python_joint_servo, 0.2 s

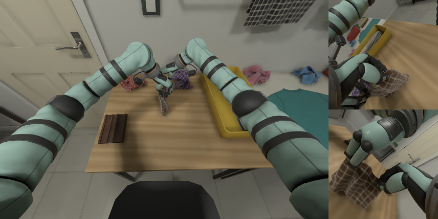R joints 76 21 -36 51 116 -89 -32, 609 0 145, 0 15 -99, 3 99 15, 0, tips 15 35 103, 19 48 105, 5 46 104. L joints 72 28 -44 80 112 -98 -5, 523 4 146, 0 11 -99, 2 99 11, 0, tips 14 -36 103, 18 -48 105, 4 -46 104. Torso joints 235. Base. Head 0 46. Camera 145 -1 550, 59 0 -81, 0 -100 0
right.servo_j([1.319, 0.369, -0.634, 0.882, 2.033, -1.548, -0.551])
right.gripper.move(0.000)
right.move_thumb(0.015, 0.035, 0.103)
right.move_index(0.019, 0.048, 0.105)
right.move_middle(0.005, 0.046, 0.104)
left.servo_j([1.259, 0.492, -0.773, 1.393, 1.954, -1.708, -0.091])
left.gripper.move(0.000)
left.move_thumb(0.014, -0.036, 0.103)
left.move_index(0.018, -0.048, 0.105)
left.move_middle(0.004, -0.046, 0.104)
torso.move(0.235)
base.move(0.000, 0.000, 0.000)
head.move(-0.001, 0.799)

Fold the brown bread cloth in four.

right.servo_j([1.323, 0.359, -0.614, 0.883, 2.047, -1.534, -0.555])
right.move_thumb(0.017, 0.064, 0.087)
right.move_index(0.016, 0.026, 0.094)
right.move_middle(0.004, 0.037, 0.100)
left.servo_j([1.285, 0.516, -0.783, 1.401, 1.990, -1.745, -0.062])
left.move_thumb(0.017, -0.063, 0.087)
left.move_index(0.016, -0.028, 0.095)
left.move_middle(0.004, -0.038, 0.099)
